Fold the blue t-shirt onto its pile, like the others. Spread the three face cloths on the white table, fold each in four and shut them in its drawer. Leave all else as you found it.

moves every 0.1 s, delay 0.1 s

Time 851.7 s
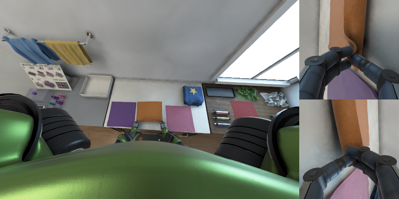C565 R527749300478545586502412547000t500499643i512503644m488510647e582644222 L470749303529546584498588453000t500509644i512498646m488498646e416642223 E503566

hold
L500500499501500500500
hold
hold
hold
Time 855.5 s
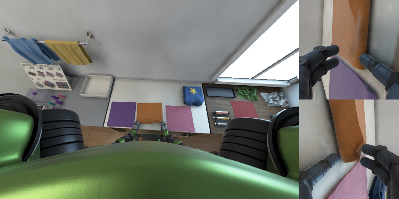C565 R528749297477541588502409542034t500475646i512528647m488525647e588643227 L469749299529541586498591458031t500525645i512476646m488477646e406642235 E503566

Ri500496500
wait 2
Ri500499500
hold
R500501500
hold
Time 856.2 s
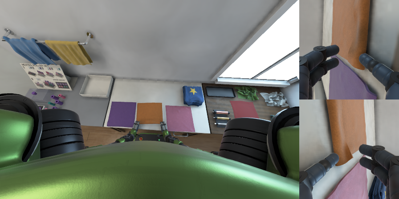C565 R528749297477541588502409542032t500475646i512524646m488524647e588643227 L469749299529541586498591458031t500525645i512476646m488477646e406642235 E503566

hold
hold
R500500497499500499500 L500500498499500500500
R500499494498500499500 L499499495497500500500
R500499490495501500500 L498499491495499500500
R501499488493501500500 L498499488494499501500
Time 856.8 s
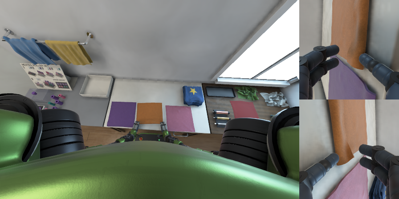C565 R528749296478542588501410543032t500475646i512524646m488524647e589643229 L469749298529542586498590456031t500525645i512476646m488477646e405642235 E503566

R501498486492501500500 L498498486492499501500
R501498485491501499500 L498498485491499501500
R502497487490501499500 L497497487490499502500
R502497490489502499500 L498497490490499502500
R502495494490502500500 L498496494489498502500
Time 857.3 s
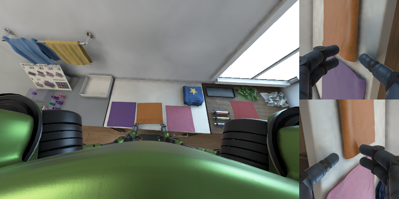C565 R529749290480553582502416555032t500475646i512524646m488524647e594641229 L468749292527553580497584446031t500525645i512476646m488477646e400640238 E503566

R501494497490501500500 L499494497490498501500
R501489499490501499500 L500489499490499501500
R501484501490501499500 L501484501490499501500
R501479502490501499500 L500479502490499501500
R502476503490502499500 L500475503490499502500
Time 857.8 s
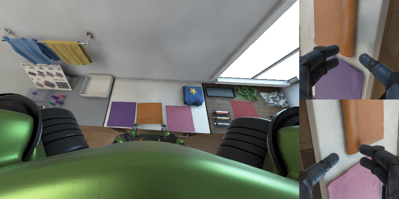C565 R530745289482566573502426567032t500475646i512524646m488524647e589639217 L467745291523566571497574433031t500525645i512476646m488477646e406638221 E503566

R501474504490502499500 L500474504490499502500
R501474505491501499500 L500474505491499502500
R501479505493501500500 L499479505493499501500
R501485503496501500500 L499485504496499501500
R501492502 L500492503
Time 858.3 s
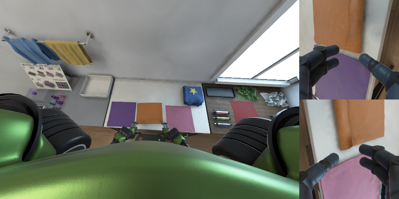C565 R530734290484576563503437577032t500475646i512524646m488524647e582638207 L467734292521576561497563423031t500525645i512476646m488477646e414636211 E503566

R501496501499500499500 L500497501499500500500
L500499501
hold
hold
R500500502499500500500t500496500i500504500m500504500 L500500501499499501500t500505500i500496500m500495500
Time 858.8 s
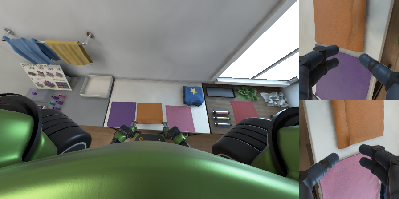C565 R531732290485578561503438579032t500475646i512524646m488524647e581638206 L467732292520577560497562421031t500525645i512476646m488477646e416636209 E503566

R500500504497501500500t500488500i500513500m500512500 L500500503497499501500t500513500i500487500m500487500
R499500506495501500500t500480500i500520500m500520500 L501500504496499501500t500520500i500479500m500479500
R499500507494501499500t500483500i500517500m500517500 L501500506494499501500
R499500508493501499500 L502500506493499502500t500510500i500490500
R499501509491501498500 L502501507491499502500m500496500
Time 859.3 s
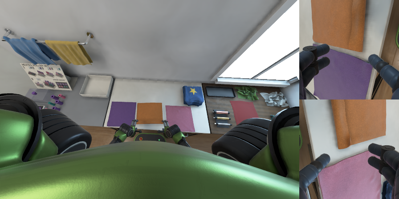C565 R530732292486581558504442582066t500458646i512541647m488540647e577639207 L467732293519580556497558419066t500542646i512459646m488459647e418638211 E503566

R499501511489502498500 L502501508489499503500
R499502512488502498500 L501502509488498503500
R499503512486502498500 L502503509487498503500
R499504512485502498500 L502504509485497504500
R498505512484503497500 L502505509484497504500
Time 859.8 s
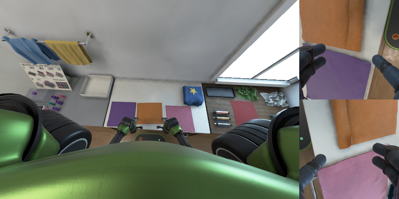C565 R530733296489589543504457590073t500454646i512545647m488545647e568644214 L467733296514589543497544410074t500546646i512455646m488455647e426643217 E503566

R499507512483503497500 L502506509483497504500
R499508511482503497500 L502508508482498504500
R499509510481502497500 L502509507482498504500
R499510508482503497500 L502510506482497505500
R499511507482503497500 L501511505482497505500
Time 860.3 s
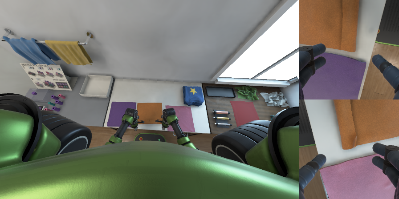C565 R530737300495598518507482598074t500454646i512545647m488545647e560650230 L468737299507598518499518402074t500546646i512455646m488455647e435649231 E503566

R499512505482503497500 L501512504482497505500
R499513504483502497500 L501513502483497504500
R499520501487502498500 L501520501488498503500
R500526499493501499500 L500526499493499501500
R500528496 L500528496
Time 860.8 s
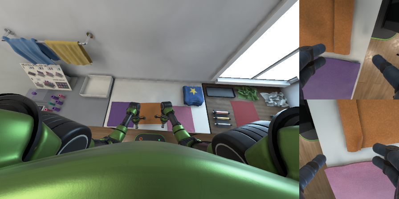C565 R529743302499600492511508599074t500454646i512545647m488545647e553652249 L469743300500600492503492400074t500546646i512455646m488455647e442652249 E503566

R500524494 L499524494
R500515492 L500515492
R500506489 L499506490
R499501488 L500500488
R499499487 L499498486
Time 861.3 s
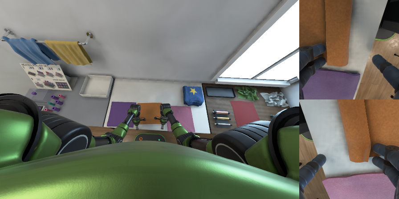C565 R529752299499599490511510599074t500454646i512545647m488545647e552652253 L468753298500599489503489401074t500546646i512455646m488455647e444652253 E503566

R499497487 L500497487
R500495488 L500496488
R500494489 L500494489
R500492490 L499493489
R500492488 L499493488
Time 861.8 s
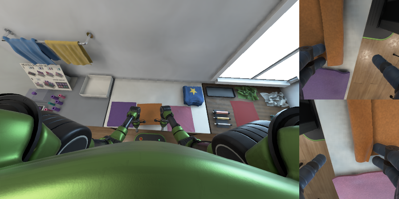C565 R529751294499599490511510599074t500454646i512545647m488545647e554652248 L468751293500599490503490401074t500546646i512455646m488455647e442652248 E503566

R499493487 L499493488
R499495486 L499494487
R499496486 L500495486
R500498486 L500498486
R500500486 L499501486
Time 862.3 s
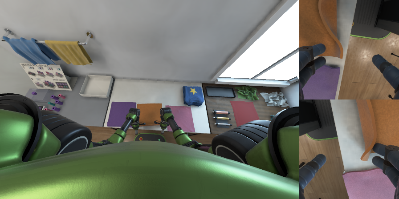C565 R529748289499599490511510599074t500454646i512545647m488545647e556652241 L468748288500599490503490401074t500546646i512455646m488455647e439651242 E503566

R500502487 L499503487
R499504487 L500503486
R499502488 L500502488
R500500490 L500500490
R500496492 L499497492
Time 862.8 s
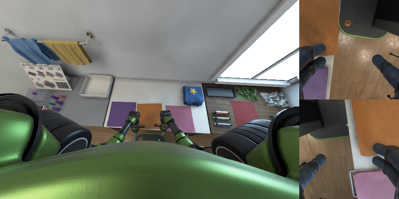C565 R529749283500599490511510599074t500454646i512545647m488545647e558651237 L468749282500599490503490401074t500546646i512455646m488455647e437650238 E503566

R500494493 L499494493
R500492494 L500491494
R500491495 L500490495
R500491496 L500491496
R500491497 L500492497
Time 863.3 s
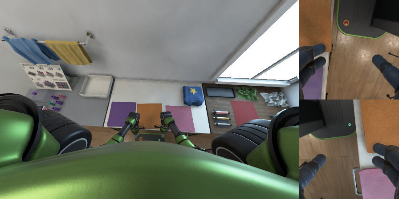C565 R529747280499599490511510599074t500454646i512545647m488545647e559651234 L468746279500599490503490401074t500546646i512455646m488455647e435650235 E503566

R500493498 L500493498
R500494498 L500494498
hold
hold
hold
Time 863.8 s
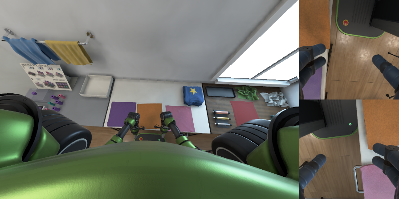C565 R529743279499599490511510599074t500454646i512545647m488545647e560650232 L468744278500599490503490401074t500546646i512455646m488455647e434649233 E503566

R500497503501500500500t500504500i500496500m500496500 L500497503502500500500t500496500i500504500m500504500
R499493507503500500500t500512500i500488500m500488500 L500493507504500500500t500488500i500512500m500512500
R499487512506501500500i500488500 L500488513506499500500i500512500m500512500
R499483516509501500500t500512500i500488500m500488500 L500484518508499500500t500488500i500512500m500512500
R499479522512502499500t500503500i500498500m500498500 L500480523510499500500t500497500i500502500m500502500
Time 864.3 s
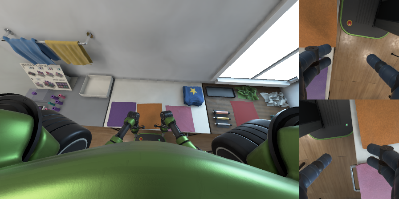C565 R528740282499600495512506599053t500464646i512534647m488535647e561650231 L468741281500600495504495400053t500536646i512466647m488465647e433649232 E503566

R499476528513502499500t500511497i500492498m500491498 L500477528513499500500t500489498i500508499m500508499
R499475532514502499500t500503500i500498500m500498500 L501476532514498499500t500495500i500505500m500505500
R499477534514502500500t500510498i500492499m500492499 L501477535514498499500t500490498i500508499m500508499
R498480536511502500500t500500501i500498501m500498501 L501480537511497499500t500500501i500502500m500502500
R498482537506503500500t500506499i500495499m500495499 L501482538507496500500
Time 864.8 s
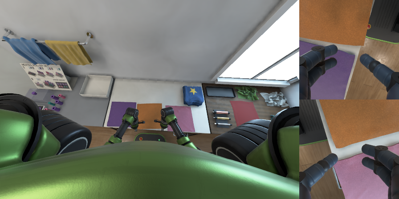C565 R528730297500599515515485598034t500475644i512527646m488526646e562650229 L468731296501599514506514401033t500525645i512475646m488474646e433648229 E503566

R498483539503503500500t500497501i500500501m500501500 L501483539504495500500t500503501
R499483540502503500500 L501483540502495499500
R499484540502503501500 L500484541502495499500
R499485541502503501500i500501500 L501485541502496499500
R498486541502503501500 L501486541502496499500
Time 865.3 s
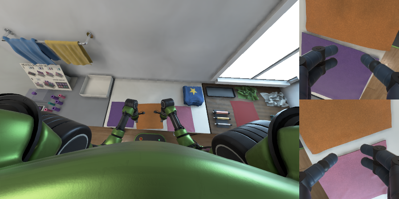C565 R527722315500598520519481596036t500473645i512526647m488526646e557651238 L468723314501598520514519403036t500527646i512474646m488474646e438651238 E503566

R498486541502503500500 L501486541501495499500
R498487542502503500500 L501487542501495499500
R499489543502503500500 L501489543502495499500
R499491543502503500500 L501491542502495499500
R499492541502503501500 L501492541502495499500
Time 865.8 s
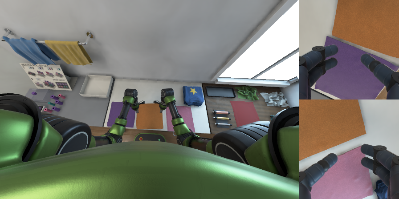C565 R526717334501597522524478595037t500473645i512526647m488526646e552652254 L469717334501598522521521405036t500527646i512474646m488474646e444652253 E503566

R499494537501503501500 L501493537502496499500
R499496531501502500500 L501495531502497500500
R499497523501502500500 L501496523501498500500
R499498516 L501497516501498500500
L501498508
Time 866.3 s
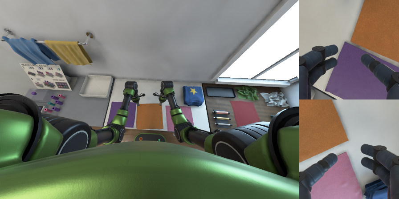C565 R526715349501597524528477593037t500473645i512526647m488526646e549649267 L469715348501597524526523406036t500527646i512474646m488474646e446651266 E503566

R500499503
hold
hold
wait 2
R500500499 L500500499
R500504499e500504500 L500504499e500504502
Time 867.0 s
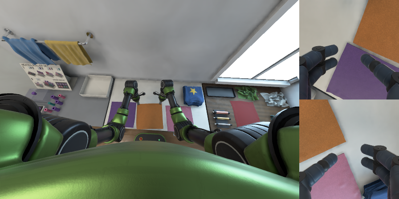C565 R526715351501597524528477593037t500473645i512526647m488526646e549649270 L469715350501597524527523407036t500527646i512474646m488474646e447650268 E503566

R500511499e500512500 L500511499e500511501
R500520498e500520500 L500520499e500519502
R500527499e500524501 L500527499e500524502
R500530499e500525501 L500530499e500525502
R500527500e500525501 L500527499e500525502
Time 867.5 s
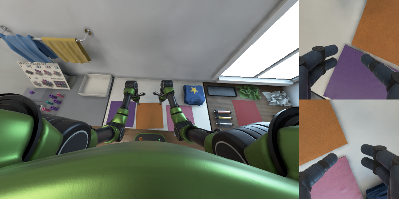C565 R526716351501597524528477593037t500473645i512526647m488526646e549648270 L469716350501597524527523407036t500527646i512474646m488474646e447649269 E503566

R500525499e500525500 L500525499e500525501
R500524499e500525500 L500524499e500525501
R500524499e500525500 L500524499e500525502
R500522499e500525500 L500522499e500525501
R500517499e500524500 L500517499e500524501
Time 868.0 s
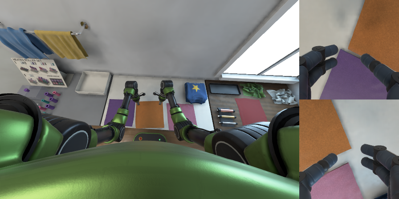C565 R526717351501597524528477593037t500473645i512526647m488526646e549648270 L469717350501597524527523407036t500527646i512474646m488474646e447649269 E503566

R500509499e500516500 L500509499e500515501
hold
hold
hold
hold
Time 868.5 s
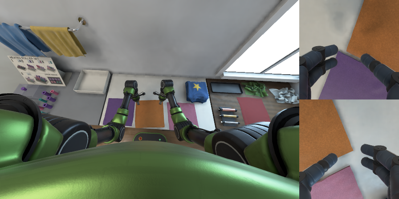C565 R526715351501597524528477593037t500473645i512526647m488526646e549649270 L469715350501597524527523407036t500527646i512474646m488474646e447650268 E503566

hold
R500502500499500500500 L500502500499500500500
R501505500498500500500 L500505500497500500500
R501509501495500501500 L500509501495499499500
R501512501493500501500 L501511501493499499500
R501514502492500501500 L501514501492498499500
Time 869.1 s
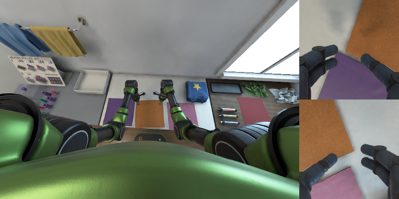C565 R526717351501598521528479594037t500473645i512526647m488526646e548648272 L469717350501598521528520406036t500527646i512474646m488474646e447650271 E503566

R501515502492500501500 L500514502492498500500
R501515502492500501500 L500515501491498500500
R501514502491500501500 L500515501491499499500
R501515502491500501500 L500515501491499499500
R501515502491500501500 L500515501491498499500
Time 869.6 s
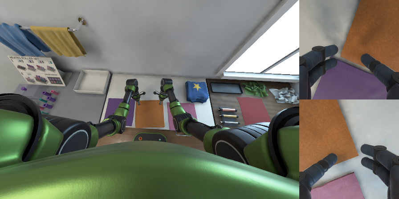C565 R526724352499600508528493596037t500473645i512526647m488526646e547645282 L469724351502600508530507405036t500527646i512474646m488474646e448647280 E503566

R501515502492500501500 L501514501492498500500
R501513502492500501500 L501513501492498500500
R501510501494500500500 L501510501494499499500
R500507500495500500500 L500507500495499499500
hold
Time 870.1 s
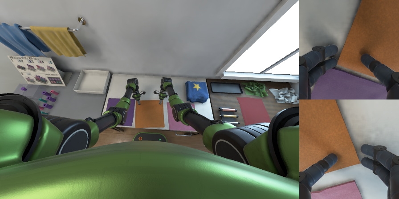C565 R527731353498600495528505596037t500473645i512526647m488526646e546638296 L470730351502600495533494406036t500527646i512474646m488474646e450643291 E503566

Li500499501
Rm500500501 Lm500499501
Li500499501
Lm500499501
Rt500504500i500497501m500497501 Lt500495500i500503501m500503501
Rt500505500i500496500m500496500 Li500504501m500504501
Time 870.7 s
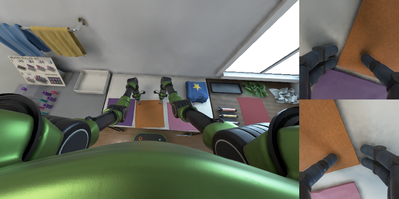C565 R527731354498600493528507596036t500472645i512526646m488526646e545636299 L470731352503600493533492406035t500527646i512475646m488475646e450642294 E503566

Rt500505500i500496500m500496500 Lt500494500
Rt500505500i500495500m500495500 L500503497t500494500i500505500m500505500
Rt500505500 Lt500494500i500505500m500505500
Rt500505500i500496500m500496500 Lt500494500i500505500m500505500
Rt500505500i500496500m500496500 Lt500494500i500505500m500505500
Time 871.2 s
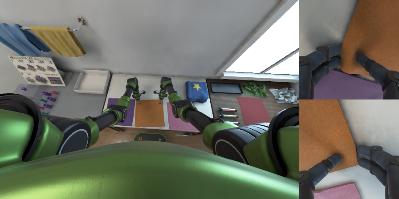C565 R527731354498600493528507596024t500479645i512520646m488521646e545636299 L470731352503600493533493406021t500519646i512480646m488480646e450642294 E503566

Rt500505500i500496500 Lt500494499i500505500m500504500
R501502498t500505500i500496501m500496501 Lt500494499i500505500m500504500
Rt500505500i500496501m500496501 Lt500494500i500505500m500504500
Rt500505500i500496500m500496500 Li500504500m500504500
Rt500505500i500495500m500495500 Lt500501500i500504500m500504500
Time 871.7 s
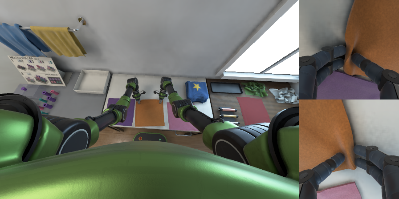C565 R527731354497600492528508596013t500485646i512515647m488515647e545635300 L470731352503600492533492406008t500512646i512487646m488486646e450642294 E503566

Rt500501500i500495500m500495500 Lt500501500i500505500m500504500
Ri500495500m500495500 Li500505500m500504500
Ri500495500m500495500 Li500505500m500505500
Ri500494500m500495500 Li500505500m500505500
Ri500494500m500495500 Li500506500m500505500
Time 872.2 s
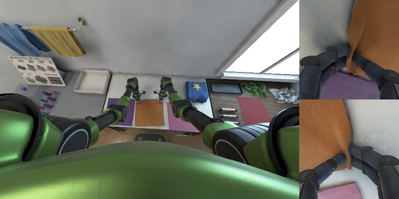C565 R527731353497600492528508596005t500486646i512508647m488509647e545635300 L470731352503600492533492406004t500513646i512492647m488491647e450642295 E503566

Ri500494500m500494500 Li500506500m500506500
Ri500494500m500494500 Li500506499m500506499
Rt500502499i500498499m500498499 Lm500507499
Rt500512495i500491495m500492495 Lt500489495i500509495m500508496
Rt500522490i500484491m500485491 Lt500479490i500516492m500515492
Rt500527486i500479488m500480489 Lt500472485i500522488m500520488
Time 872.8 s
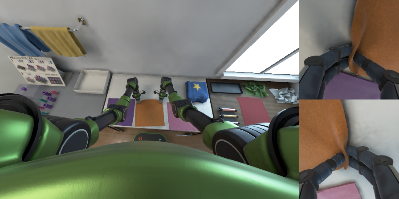C565 R527731353497600492528508596001t500486645i512503647m488504647e545635300 L470731352503600492533492406002t500515646i512496648m488495647e450642294 E503566

Ri500480489
Rt500525487 Lt500474486m500518490
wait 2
R501500499502500500500 L499501498501500501500
R501498498 L499499498502500501500
R501496498504500500500 L499497498504500501500
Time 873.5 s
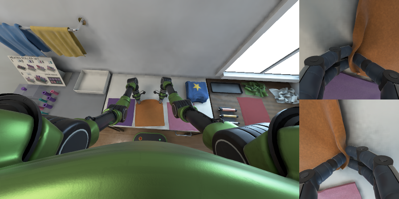C565 R527731353497600493528508596000t500487645i512502647m488503646e545636299 L470731352503600493533492406000t500513645i512496647m488497646e450642294 E503566

R501494497505500499500 L499495498505500500500
R500492496506500499500 L500492496506500500500
R500490495507500500500 L500489496507500501500
R500488495508500500500 L500488494508500501500
R500487493509500500500 L500487493509500501500
